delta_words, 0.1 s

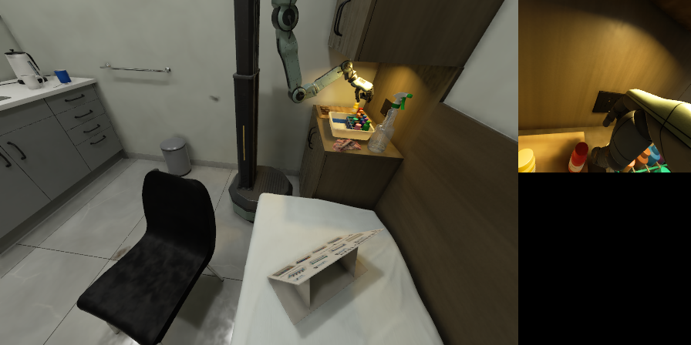R 735 402 1344, 32 94 13, 75 -16 -64, 29, tips 19 23 149, 20 89 150, 8 53 89, -13 48 80. Base. Camera 1375, 2 62 78, 100 -3 0

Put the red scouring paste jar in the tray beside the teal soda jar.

R right 13 down 15 away 20 ccw 2 tipright 1t500500500i499500500m500500500r500500499 B500500500
